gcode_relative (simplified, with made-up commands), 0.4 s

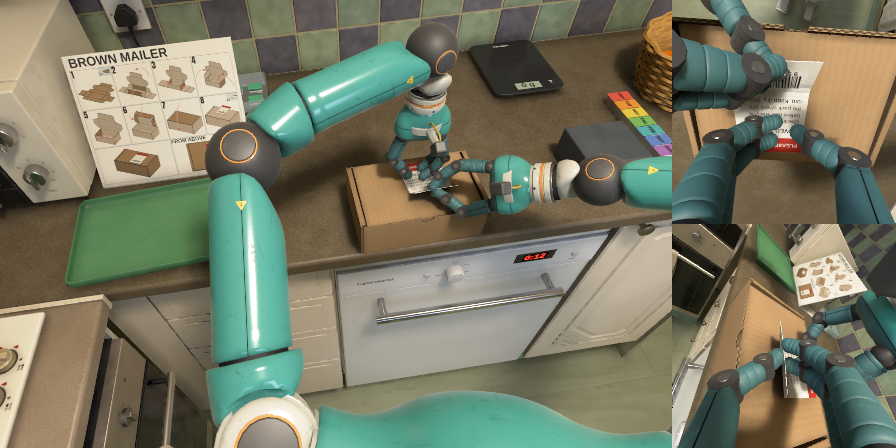R 499 25 1056, 26 88 -40, 66 13 74, 0, tips 0 -6 144, 12 5 146, -12 5 145. L 555 61 1041, 1 0 -100, -26 97 0, 9, tips 0 15 144, 12 -10 144, -12 -14 145. Base. Camera -20 126 1617, 61 9 -79, 9 -100 -5

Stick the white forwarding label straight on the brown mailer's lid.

T1 G91 G1 X0.7 Y-0.3 Z-0.1 A0.0 B0.6 C-0.1 S1.2
T1 M100 (thumb) 0.0 -23.3 11.6
T1 M100 (index) 0.0 22.9 10.5
T1 M100 (middle) 0.0 18.4 7.3
T2 G91 G1 X11.1 Y2.3 Z-0.4 A0.0 B0.0 C0.0 S30.8
T2 M100 (thumb) 0.0 1.4 0.0
T2 M100 (index) 0.0 -5.4 0.5
T2 M100 (middle) 0.0 -1.1 -0.5
